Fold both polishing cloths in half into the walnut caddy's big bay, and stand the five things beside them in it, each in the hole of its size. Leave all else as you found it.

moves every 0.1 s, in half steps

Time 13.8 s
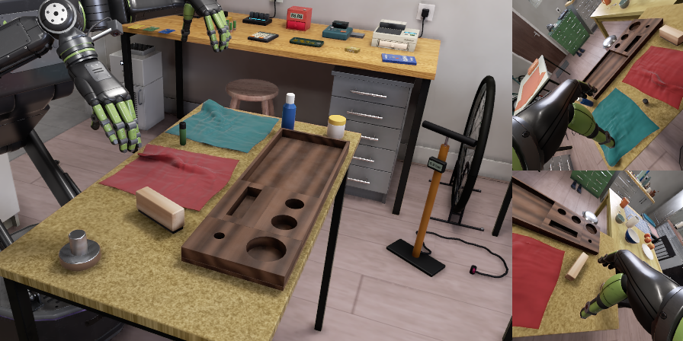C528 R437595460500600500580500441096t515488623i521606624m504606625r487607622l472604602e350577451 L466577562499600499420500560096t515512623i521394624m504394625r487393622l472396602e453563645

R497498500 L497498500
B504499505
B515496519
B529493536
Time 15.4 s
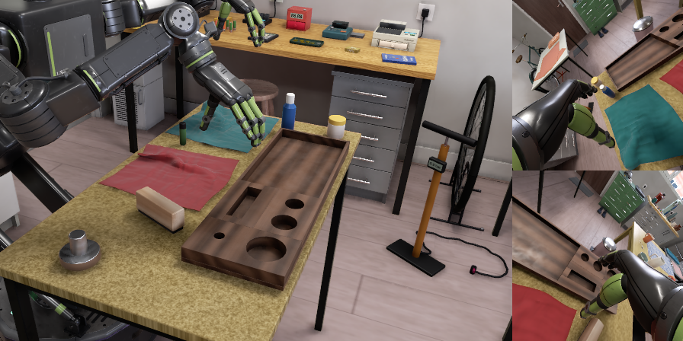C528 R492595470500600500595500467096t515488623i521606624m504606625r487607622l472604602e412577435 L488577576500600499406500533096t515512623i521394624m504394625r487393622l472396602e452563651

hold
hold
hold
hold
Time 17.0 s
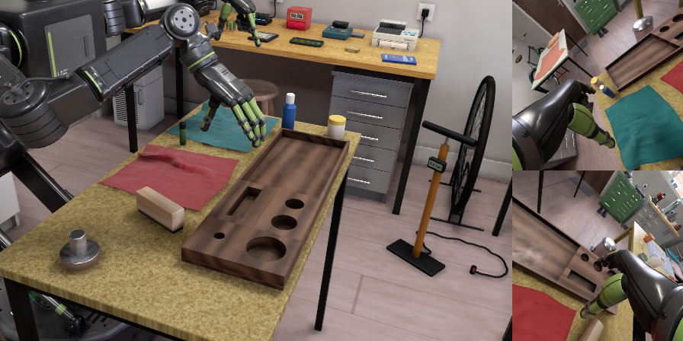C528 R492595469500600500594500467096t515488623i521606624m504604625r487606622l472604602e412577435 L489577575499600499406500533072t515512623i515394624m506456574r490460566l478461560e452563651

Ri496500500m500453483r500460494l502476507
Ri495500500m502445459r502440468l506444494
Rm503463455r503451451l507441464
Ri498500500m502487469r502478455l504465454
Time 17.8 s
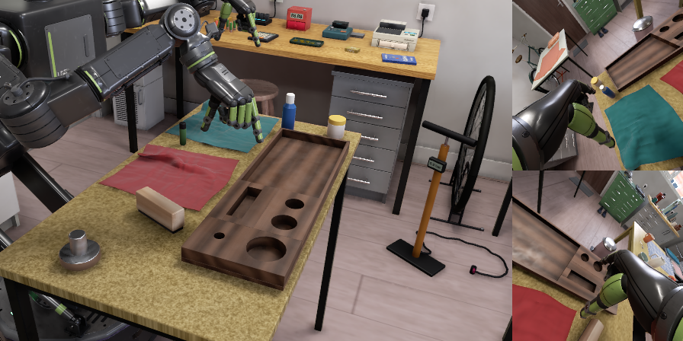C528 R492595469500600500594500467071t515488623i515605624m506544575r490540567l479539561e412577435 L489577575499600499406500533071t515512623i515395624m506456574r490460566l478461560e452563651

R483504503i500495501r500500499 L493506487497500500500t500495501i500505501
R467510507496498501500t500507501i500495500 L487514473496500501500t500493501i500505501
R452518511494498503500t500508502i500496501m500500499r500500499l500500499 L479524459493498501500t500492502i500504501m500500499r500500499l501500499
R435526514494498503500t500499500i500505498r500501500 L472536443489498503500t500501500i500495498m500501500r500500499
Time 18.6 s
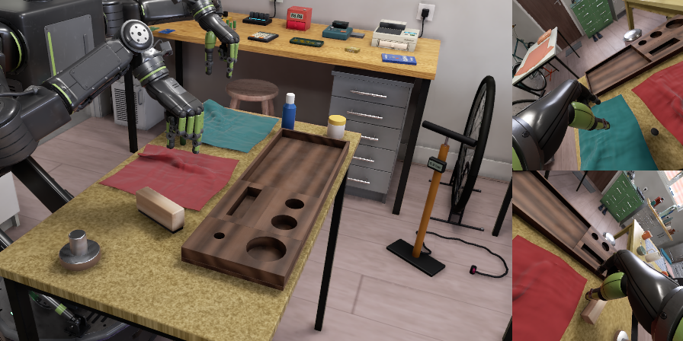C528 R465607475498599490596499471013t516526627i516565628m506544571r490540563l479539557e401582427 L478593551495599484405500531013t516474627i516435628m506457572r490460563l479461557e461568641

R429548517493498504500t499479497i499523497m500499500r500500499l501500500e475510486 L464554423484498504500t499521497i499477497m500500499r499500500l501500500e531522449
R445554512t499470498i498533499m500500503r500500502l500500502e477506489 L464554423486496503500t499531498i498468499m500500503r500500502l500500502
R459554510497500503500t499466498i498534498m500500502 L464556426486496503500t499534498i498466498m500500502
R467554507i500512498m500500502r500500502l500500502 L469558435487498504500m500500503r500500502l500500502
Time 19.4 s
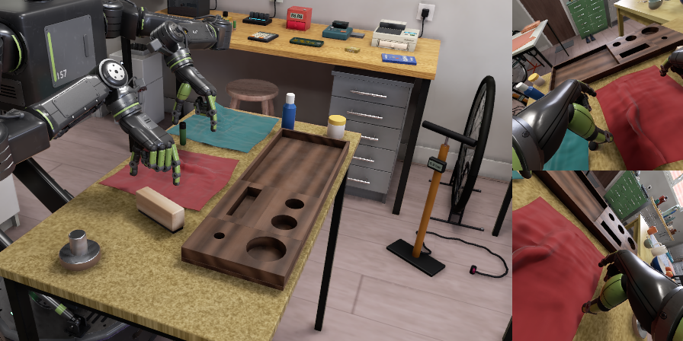C528 R451628478496599487596500472059t515496624i515597625m506543574r490540566l479539559e393589424 L465619524490594469404500528059t515504624i515403625m506457574r490460566l479461560e470584620

R499502501 L489552477
L492540486
L494528491
L497514497
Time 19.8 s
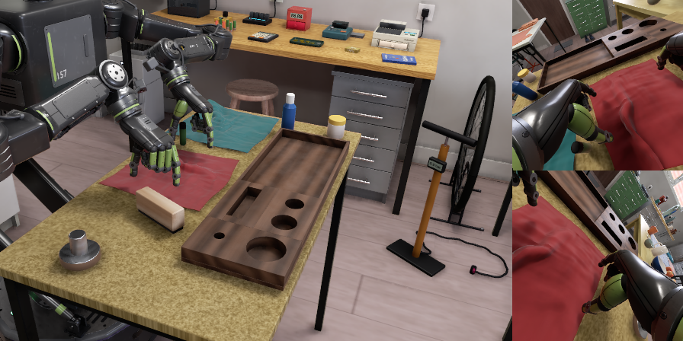C528 R451628478496599487596500472059t515496624i515597625m506543574r490540566l479539559e393589424 L464627522491594469404500528059t515504624i515403625m506457574r490460566l479461560e470590616

R499498501
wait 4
L499496501
R499496501
hold
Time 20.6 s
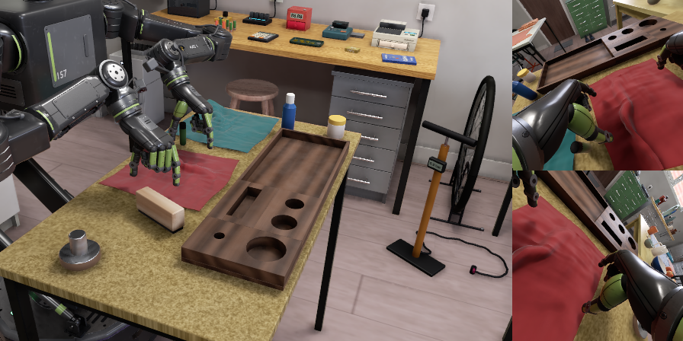C528 R451628478496599487596500472059t515496624i515597625m506543574r490540566l479539559e393589424 L464628521491594469404500528059t515504624i515403625m506457574r490460566l479461560e470590616

hold
R499506501 L497506500
R499516501499500499500 L496516499497500500500
R500526500 L494526497
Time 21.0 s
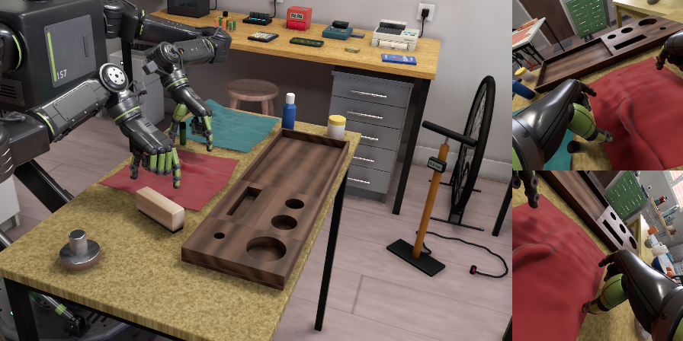C528 R451630478497599486596499472059t515496624i515597625m506543574r490540566l479539559e393590424 L463630521491594468404500528059t515504624i515403625m506457574r490460566l479461560e469592616

R500530500 L496530499
R500528500 L496526499
R499520501 L497520500
R499508501 L499510501
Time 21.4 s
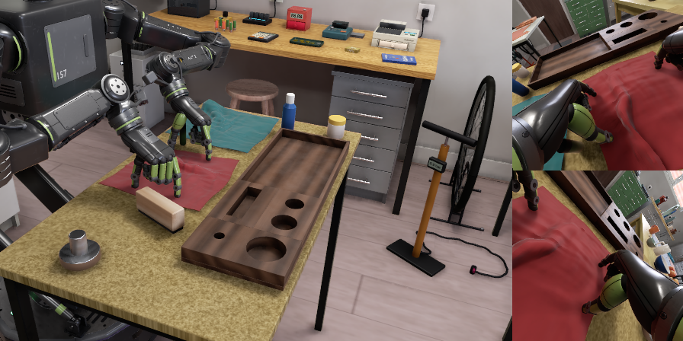C528 R451635478497599486596499472059t514496624i515597625m506543574r490540566l479539559e392593424 L463636521491594467404500528059t515504624i515403625m506457574r490460566l479461560e468595616

hold
R497506500
R497506500499500499500
Rt501501501
Ri501501500
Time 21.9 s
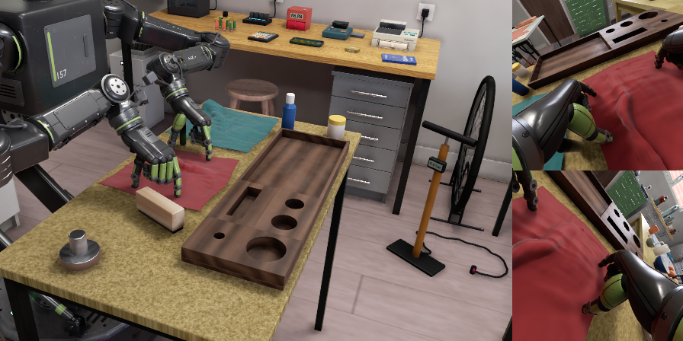C528 R451635478497599486596499471059t514495624i515597625m506543574r490540566l479539559e392593425 L463636521490594467404500528059t516504624i515403625m506457574r490460566l479461560e468596617

Rt502502501
L499504499
R497504500 L499510499t499500500
Rt503501500
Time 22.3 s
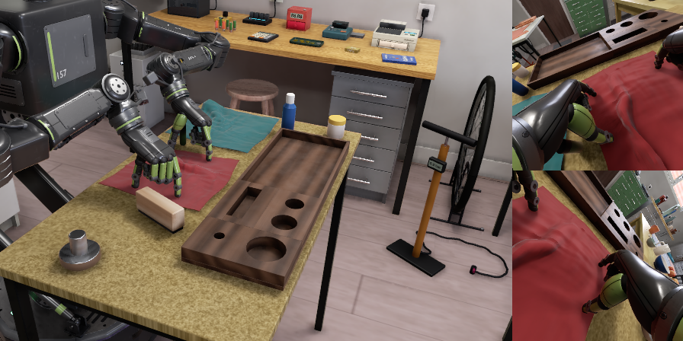C528 R451635478496599486596499471059t514496625i515598625m506543574r490540566l479539559e392593425 L463636521490594467404500528060t515505624i515403625m506457574r490460566l479461560e468596617

Rt503501500
Rt502503501i500496501 L497510500500500497500
Rt501508501i500491501m500500498r500500498l500500498 Lt499499501
Rt501509501i500490501m500500497r500500497 Li501500501
Rt501513501i500488501m500500497r500500497l501500497 L497510500t499498501i501502501
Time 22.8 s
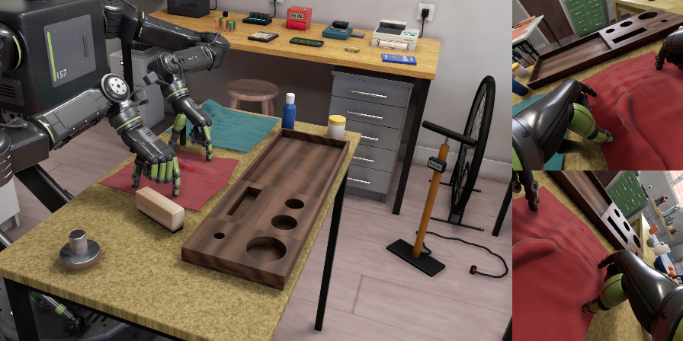C528 R451635479497599486596499472055t514497625i515592626m506543572r490540564l479539558e392593425 L463636521490594467404500529060t516504625i515402625m506457574r490460566l479461560e468596617

R499506499t502522501i501481500m500500497r500500497 L497508500t499491501i500510501m500500499r500500499l500500499
R500508497t502525500i501479499m500500497r500500497l501501498 L500508500t500477501i501523501m500500497r500500497l500500498
Rt503524500i502481499m500500497r500500497l500500498 L501508499t501461498i502537498l500500497
R503510497t503521498i502487498m500500497r500500497l500500498 Lt502451493i503543492m500500497r500500497l501500497
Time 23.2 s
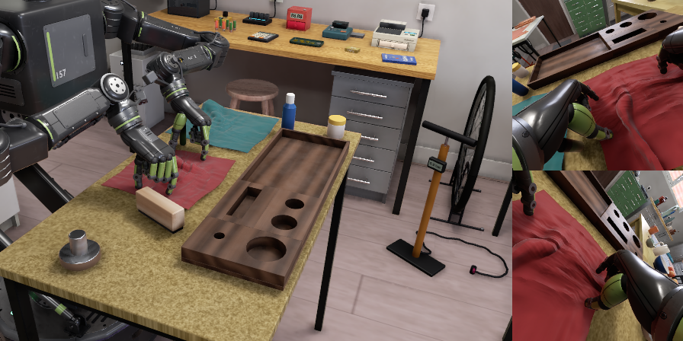C528 R451634479497599486596499472037t513507625i515575626m506543568r490540561l479540555e392593425 L463635521490594467404500529040t517495626i516423627m506457572r490460564l479461558e468596617

Rt503517498i501493498m500500497l500500498 L507510499t502452488i504537486m500500497r500500497e500498497
R507510496t503514498i500497499r500500498 L511510497t501464486i503519489l501500498
R509510494t502508499i499504500m500500501r499500500l500500501 L509504497t499493496i500497500m500500499r499500500l500499500
R507508496t502504500i499511501m500500505r500500502l500500503 Lt498507502i498488505m500500503r500500502l500500502
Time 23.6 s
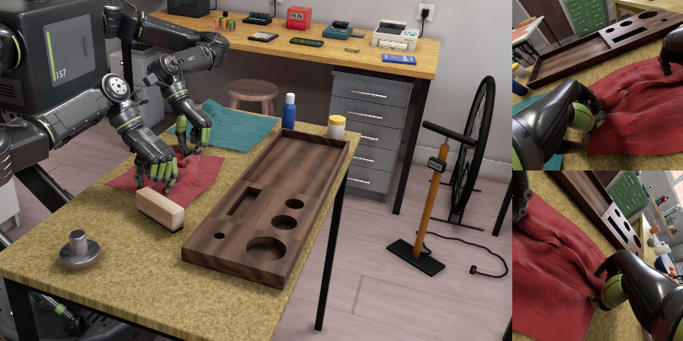C528 R451635479496599486596500472030t513510624i516568624m506543566r490540559l479540553e392593425 L463636521491594467404500529000t518460620i520451618m506457569r490460561l479461555e468595617

Rt503496500i499520501m500500506r500501505l500499503 L504500499t497530505i498467507m500500505r500499504l500500504
R504508496t503501500i499515501m500500506l500500502 Lt497522505i496478505
R504508496t503499500i499516500r500500504l500500502 L503504500t497533502i496470501r500500502l500500502
R503508497t503502500 L500506500t496520501i497491500
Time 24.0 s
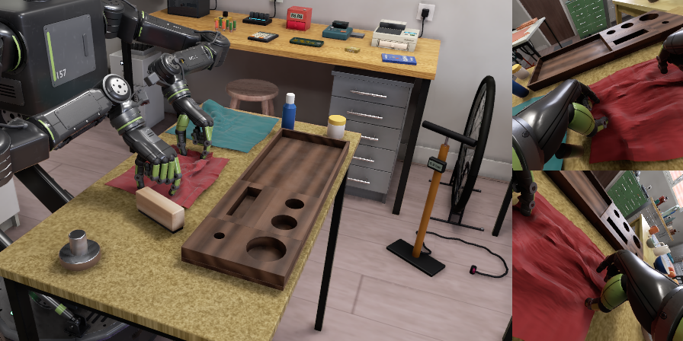C528 R452635478497599486596499472041t513506624i515581625m506543573r490540564l478539557e392593425 L465636520492594467404501528022t518476624i515421625m506457574r490459565l479461559e468595617

R503508497t503503501i499511500r500500502l500500502 Lt495528499i498487499
R501508499i500501501l501500502 L497508500t495523499i500499500
R501506499t502515500i501486500m500500499l501500501 Lt494522498
R501508499t503531497i502470497m500500497r500500497l500500498 L496508501t497499500i501509500
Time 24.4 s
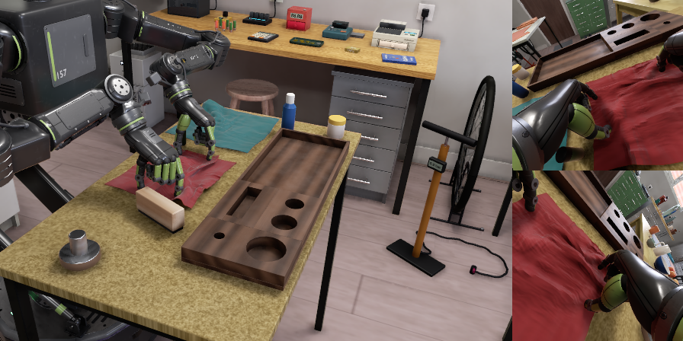C528 R453635478497599486596499472047t513504624i514588625m506543574r490540566l479539559e393593425 L466636520491594467404501528042t517492624i514413625m506457574r490460566l479461559e468595617

R501508499t505546491i505456490l500500497 L496508501t499477498i502524498m500500497r500500498l500500498
R501508499t506550485i506459485m500500497 L499508501t501460492i504537492r500500497
Rt506537488i503478491m500500497r500500497l501501498 L504508499t502452486i505538487m500500497l501500497
R504504499t502518494i501490497 L507506499i503524490m500500497r500500497
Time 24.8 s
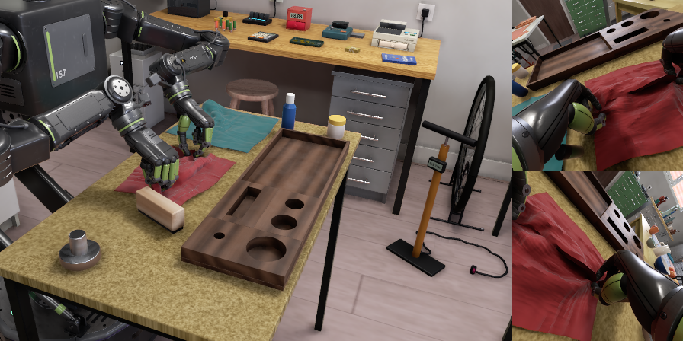C528 R453635478497599486596499472000t515537620i518552619m506543569r491540562l479540556e393593425 L465636520491594467404500528000t518462620i518447619m506457571r490460563l479461557e468595617

R503504497t502510498i500497501m500499500r500500499l501500500 Lt500485495i501510497m500500497r500500497l501499498
R503506497t500495502i497511504m500500504r500500502l500499502 L504500499t499489497i498506499l500500498
Rt500483503i497521505m500500502l500498503 Lt500501502i495497502m500500501r499500500l501500500
R501506499t500483504i497517504m500500502r500500502 L501500499t501512504i497489504m500500504r500500502l500500502
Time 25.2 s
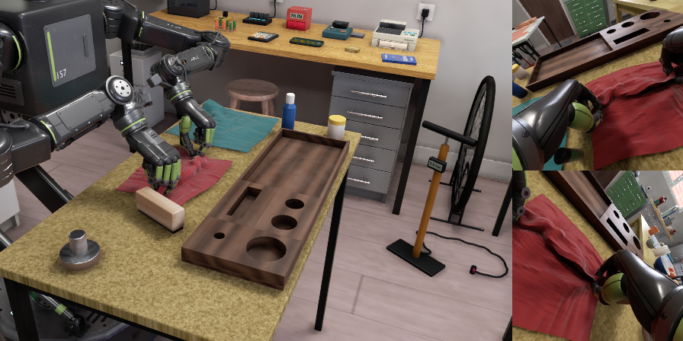C528 R454635478498599486596498472001t515536621i517560623m507543571r491540563l479539557e393593425 L466636520491594467404501529000t514458620i519448621m506457569r490460561l479460555e468595617

Rt501482503i498516503m500500502r499500502l500500502 L501502499t501520505i497481505m500500506l500501503
R499506499t501486503i498511502 L501502499i497484504m500500502r500500502
Rt502486503i499509502m500501502r500500502 Lt500519504i497486502m500500502r500500502l500500502
R499508499t501493502i500503501l500500501 Li498492502r500500502l500500502
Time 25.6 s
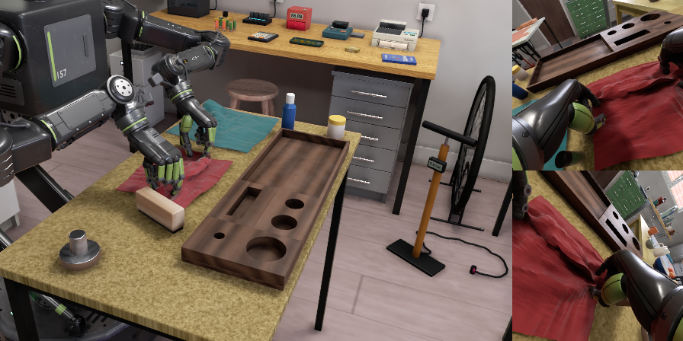C528 R455635477498599486596498471016t515527624i515573626m507543573r490540565l479539559e393592425 L467636520492594467404501528008t516468623i516434625m506457573r490460564l479461558e468595617

Rt501508499i502489498m500500499r500501500l500501500 L500506500t499514503r500500502
Rt502521494i503476493m500500497r500500497l500501498 Lt499507502i499500501
R499510499t504534486i505465485l501500497 Lt500493499i501507498m500500499l500500499
Rt506539481i506468483m500500497r500500497l501500497 L500508500t501482495i503518494m500500497r500500498l501500498
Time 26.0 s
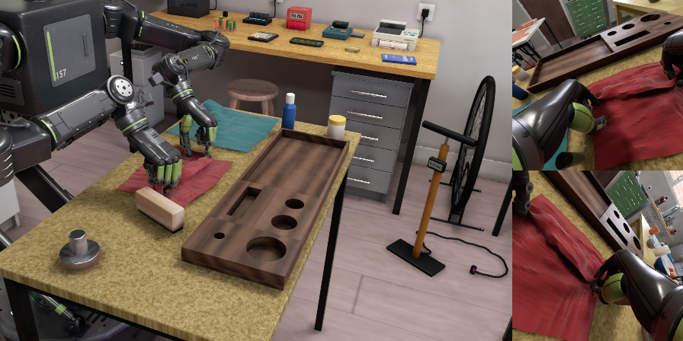C528 R455635477497599486596499472000t515538621i518554621m507544571r490540563l479540557e393593425 L467636520491594467404501529010t516470624i515433625m507457574r490460565l479461559e468594617

Rt505530485i504477488m500500497r500500497 Lt502472490i505527489r500500497l501500497
R504504499t505531484m500500497r500500497l500500498 L506506497t503470487i505525488m500500497
R506504497t506532483i505475486m500500497r500500497l500500498 Lt502477489i502519490m500500497r500500497l501500497
Ri505475486m500500497l500501498 L504500499t501482491i501515493m500500497r500500497
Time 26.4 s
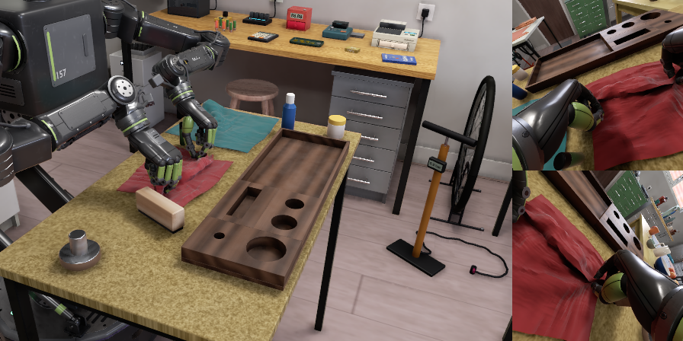C528 R455635477497599486596499472000t514538622i517554621m507544568r490540560l479540554e393593425 L467636520491594467404501529000t517457621i517448621m507457570r491460562l479461556e468595617

R504504496t505531485i505476487m500500497r500501497l500501498 Lt504472484i505524486m500500497l500500498
Rt504529487i504478489m500500497l500501498 L506502500t503475487i504522488m500500497r500500497l500500498
R503504497t504526489i503480491m500501498l500501498 Lt503479490i503519490m500500497l500499498
Rt504522491i503483493m500501498r499501499 Lt502482492i503515493m500500497r499499498
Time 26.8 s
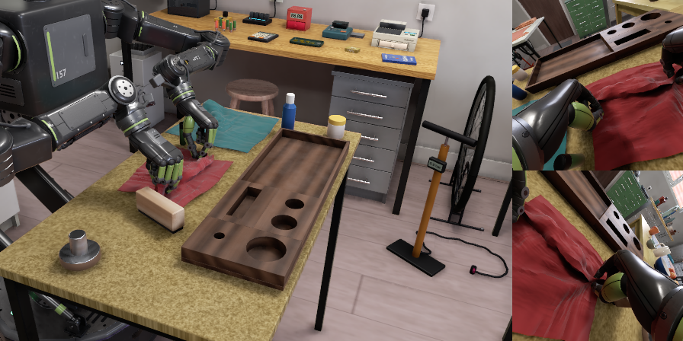C528 R456635477497599486596499472000t514538622i518554623m507544564r490541557l478541552e393593425 L468636519491594467404501529000t516457621i517448622m507457566r491460559l479461553e468595617

R503506497t503518494i501487495l500501499 L503502500t501487495i502511496r499499498l500499499
Rt502514496i500492497r500501499 Lt500491497i501507498m500499498l500499499
Rt502510498i501496499r500502499 Lt500495499i501504499r500499499l500499499
Rt502513496i501493498 Lt500492498i501507498m500499499r500498499l500499499
R501506496t503515495i502491497 L503500500t500491497i501508497l500499499
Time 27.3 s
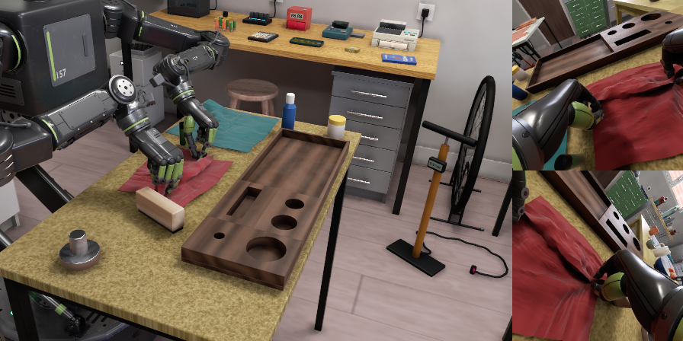C528 R456635477497599486596499472000t514538623i517554623m507545563r490543556l478542551e393592425 L468636519491594467404501529000t516457622i517447623m507455563r490458556l478459551e468595617

R501502496i502490496 L501498499t500490496i501509496
R501496496 L501494499t501489496r500499499
R500490497i501490496 L500486500
R500480500 L499478501t501494498i501504499
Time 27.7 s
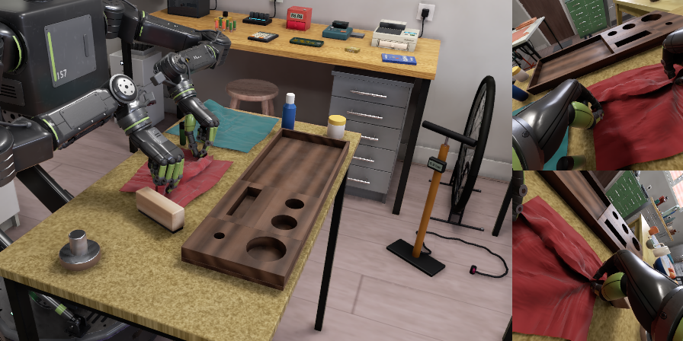C528 R456634477497599486596499472000t514538624i517554623m507545563r490543556l478542551e393592425 L468634519491594467404501528000t516457622i517447623m507455563r490457556l478458551e469594616

R499476501500500500500t501510497i500495498 L497476503500500500500t501493497i501506498
R497478503t501506499i500499500 L497478503t499503502i499496502m500501508r500502508l501502506
R497484503 L499484501t499501502i499498502m499501511r500503511l501503509
R499492501501500501500r500500501 L500492500t500500502i500500502
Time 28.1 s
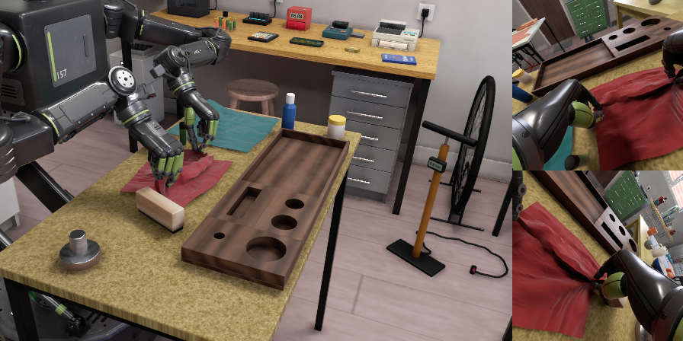C528 R456630477497599486596499472000t514539624i517556624m507545563r490543556l478542551e394590425 L468631519491594467404501528000t515458624i516443625m506457572r490460564l479461558e469592616

R499496501t501506498i500496499m500500501 Lt500498501i500503501
Rl501500501 Li500505500
Lt501495498i501506498r500500499
Rt502506498 Lt501488495i502513495m500500498r500500497l500499498
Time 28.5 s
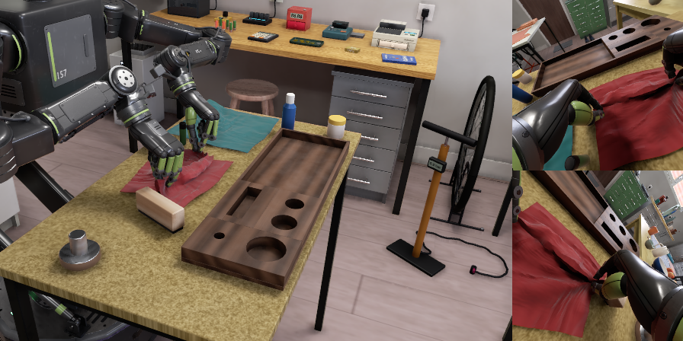C528 R456630477496599487596500471000t514539624i516556624m507545563r490543557l479542552e394590425 L468631519491594467404501528000t515458625i516447626m506456574r490460566l479461559e469592616

Lm501500497l501500497
Rr500499500 Lt501495499i501505499m501500497r500500497l501500497
R501498501 L499500501t501496499i501504499m500500497r500500497l500500497
L499500501501500501500m500500497
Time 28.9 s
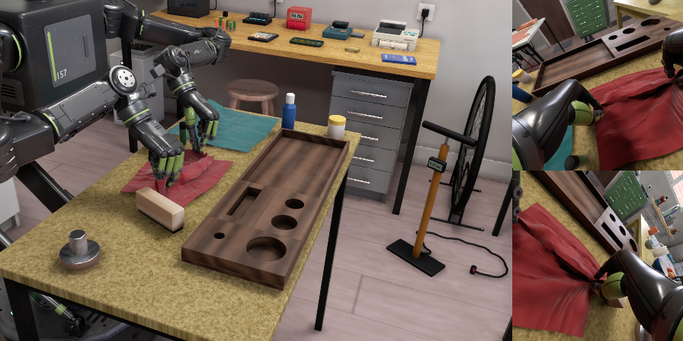C528 R456630477496599487596500471000t514539624i516556624m507545563r490543557l479542552e394590425 L468631519491594468404500528000t515457625i517446626m506456570r490460562l479461555e469592616

Lr500499498l500499499
hold
Lr500499499
Lt501496498
L499496501t500500499i500501499r500499500
R500498500503502500500 L499492501t500514501i499487501m500500503r500500502l500500502
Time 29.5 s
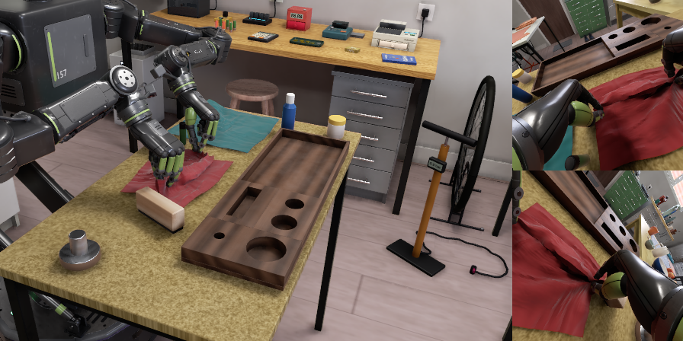C528 R456630477496599487596500471000t514539624i516556624m507545563r490543557l479542552e394590425 L468631519490594468404500528000t515458624i517446626m507456568r490459560l479460555e469592616

R500498500507504499500 L496488501t500529501i499472501m500500505r500501505l500500503
R497496500509504497500 L496486501t500532500i499470500m500500505
R497496500507504496500 L496484501t500521499m500500502l500500502
R497496500506504497500 L497484500m500500502r499500502
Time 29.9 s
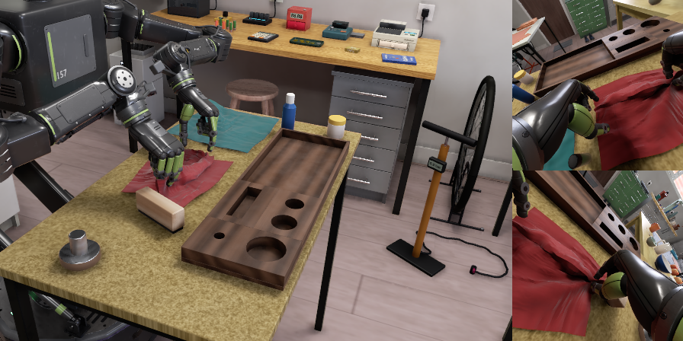C528 R457629477498600492595500469000t514539624i516556624m507545563r490543557l479542552e393590424 L468628520490594468404500528038t515489625i515416626m507456573r491460565l479460558e470591616

R497496500507502499500 L499488499501502499500
R499496499509502497500 L503494497504502499500i499500500l500501501
R499496499509502497500 L504496496504502499500
R497496500509500497500 L506498494504502499500t500499500i500501499
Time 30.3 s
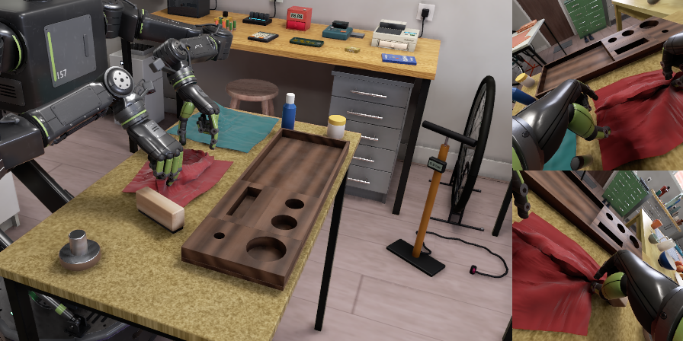C528 R457629477499600498594500467000t514539624i516556624m507545563r490543557l479542552e390590423 L468627519491595470404500530042t515492624i515414626m507456575r490460566l478461559e470589614

R497496500509500497500 L507500493506502497500
R499496501509500497500 L506502492506502497500
R499498499509500497500 L506500492506502497500
R499498499509500494500 L507500493506502497500
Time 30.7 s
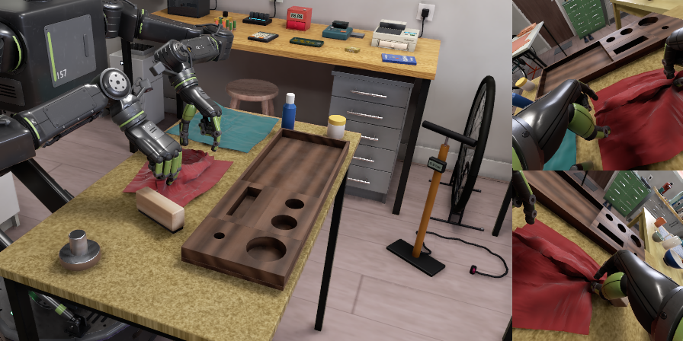C528 R456629477501600505594501467000t514539624i516556624m507545563r490543557l479542552e386590421 L470627517492596475405500531041t515491624i515415625m507456575r490460566l478461559e471588611

R499496499507500496500 L507500493506502497500
R497496500509500497500 L507500493506502500500
R499498501509500497500 L507500493506502500500
R499498501507500499500 L506500494504500499500
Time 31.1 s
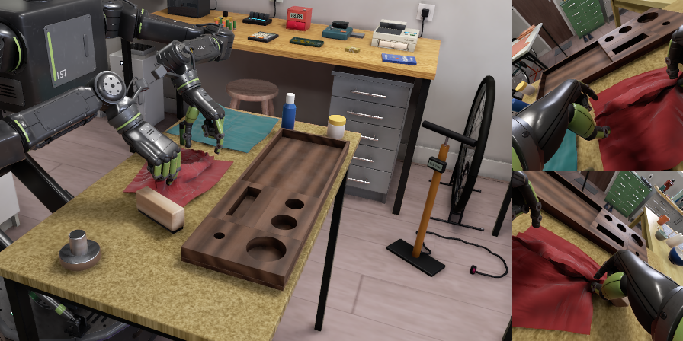C528 R456629477504599510594500467000t514539624i516556624m507545563r490543557l479542552e383591420 L472628515492597479405499532041t515491624i515415625m507456575r490460566l478461559e472588608

R500496500504500499500 L503500497503500497500
hold
R499498501
L499498501
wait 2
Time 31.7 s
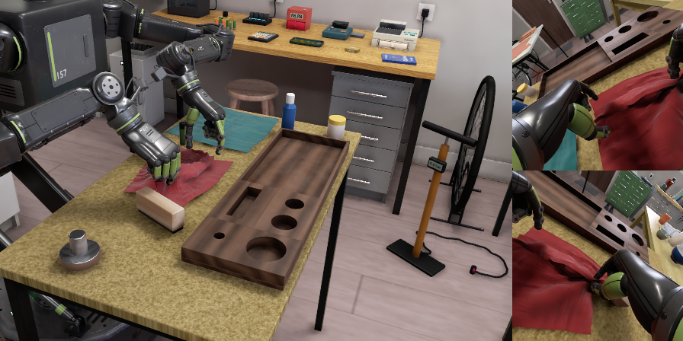C528 R456628477504599513594500467000t514539624i516556624m507545563r490543557l479542552e382590420 L473628515493598480405500533041t515491624i515415625m507456575r490460566l478461559e472587607

L499504501
L499512501
L499522501
L499526501
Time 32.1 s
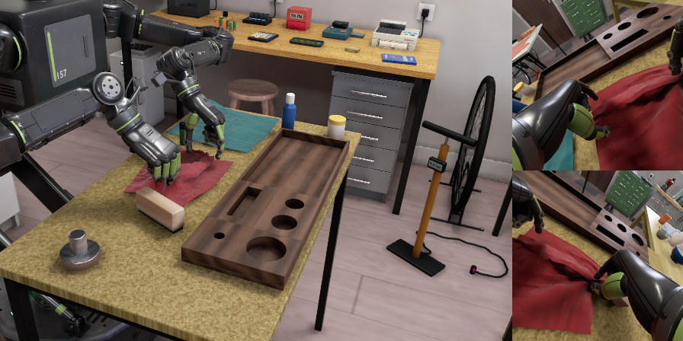C528 R456628477504599513594500467000t514539624i516556624m507545563r490543557l479542552e382590420 L473631515493598480406500533041t515491624i515415625m507456575r490460566l478461559e472589607

L500522503
L500516503i500501500e499502501
L497508503t500495500i500506500m500500499r500500499
L494500503t500496500i500505500
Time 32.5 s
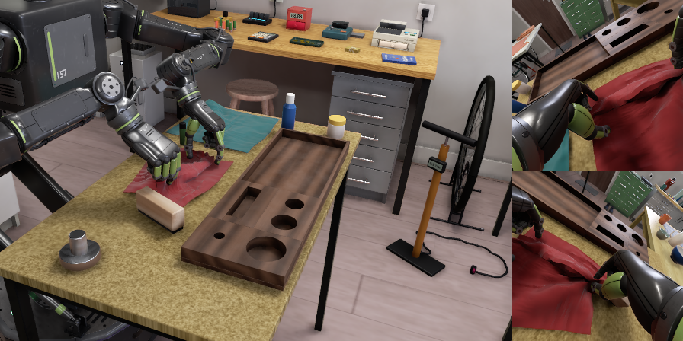C528 R456628477504599513594500467000t514539624i516556624m507545563r490543557l479542552e382590420 L472635515493598480406500533036t515489624i515419625m507456574r490460566l478461559e471590607

L493498504t500496500
L494498503t500496500i500505500
L494498503t500497500i500502500m500500501
L491498503t500497500i500504500m499500500
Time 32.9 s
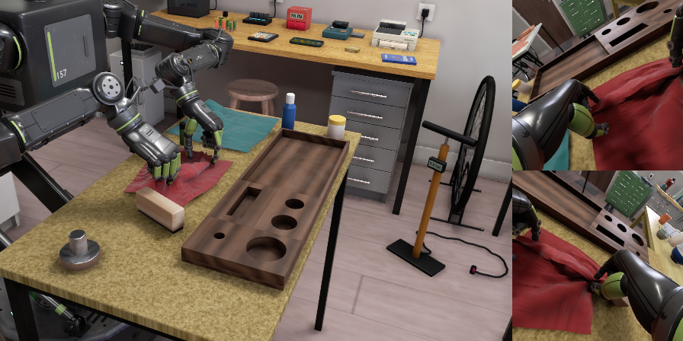C528 R456628477504599513594500467000t514539624i516556624m507545563r490543557l479542552e382590420 L471635515493598480405500533030t515485624i515422625m507457574r490460566l478461559e471591607

Lt501492499i501509499m500500498r500499498l501500498
L494498503t500496500i500504500m500500501r500499500l501500500
L494498503t500499500i500500501m500500501r500500501
L493498504t500495500i500504500m500500499r501500500l500499500
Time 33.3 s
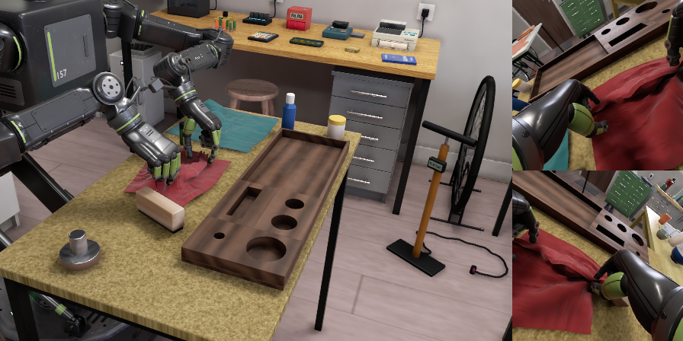C528 R456628477504599513594500467000t514539624i516556624m507545563r490543557l479542552e382590420 L470635515493598480405500533024t515480624i515426625m506457574r490460566l479461559e471591607

L493498504t500499500i500502500m500499500r500500501l500500501
L494498503t500493499i500508499m500500499r500500499l500500499
L494498503t500499500i500502500m500500501r500500501l500500501
L494498503t500493499i500507499m500500499r500500498l500500499
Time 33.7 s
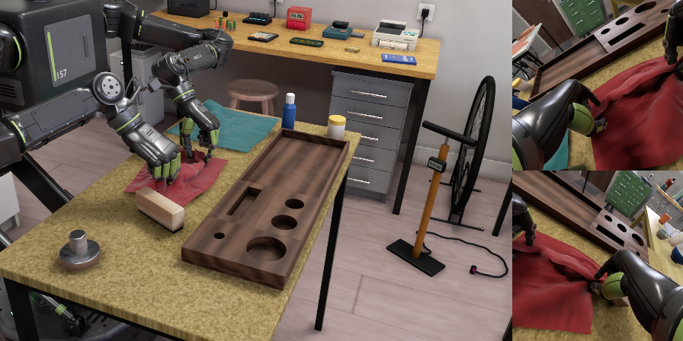C528 R456628477504599513594500467000t514539624i516556624m507545563r490543557l479542552e382590420 L469635516493598480406500533017t515476624i516431625m506457573r490460566l479461559e471591607

L493498504t500498500i500502500m500500501r500500501l500500501
L493498504t500498500i500503500r499500500l501500500
L494498503t500499501r500500501
L494498503t500498501i500503501
